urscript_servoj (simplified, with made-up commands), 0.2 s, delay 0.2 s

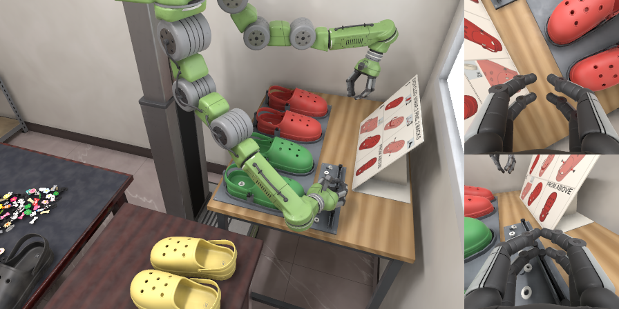R joints 26 6 51 8 104 -102 7, 572 -171 64, 38 87 -31, 92 -40 0, 0, tips 18 -7 146, 18 6 146, -18 14 146, -18 -12 146. L joints 17 31 46 20 74 -149 20, 572 289 151, -21 -28 -94, -88 46 6, 16, tips 18 16 147, 18 -16 146, -18 -16 147, -18 16 147. Torso joints 714. Base. Camera 534 -1012 898, -28 70 -66, 94 34 -3
right: servoj([0.4521, 0.1043, 0.8912, 0.1398, 1.8170, -1.7809, 0.1214])
right: rq_move(255)
right: set_thumb([0.018, -0.007, 0.146])
right: set_index([0.018, 0.006, 0.146])
right: set_middle([-0.018, 0.014, 0.146])
right: set_ring([-0.018, -0.012, 0.146])
left: servoj([0.2904, 0.5358, 0.8094, 0.3471, 1.2874, -2.5936, 0.3559])
left: rq_move(224)
left: set_thumb([0.018, 0.016, 0.147])
left: set_index([0.018, -0.016, 0.146])
left: set_middle([-0.018, -0.016, 0.147])
left: set_ring([-0.018, 0.016, 0.147])
set_torso([0.714])
set_base([0.000, 0.000, 0.0000])

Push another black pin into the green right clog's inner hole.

right: servoj([0.4213, -0.1491, 1.1359, 0.3726, 1.6913, -1.8198, 0.4012])
right: set_thumb([0.018, -0.005, 0.145])
right: set_index([0.018, 0.002, 0.144])
right: set_middle([-0.018, 0.009, 0.145])
right: set_ring([-0.018, -0.007, 0.144])
left: servoj([0.2908, 0.5356, 0.7982, 0.3551, 1.2817, -2.5866, 0.3490])
left: set_index([0.018, -0.016, 0.147])
set_torso([0.717])
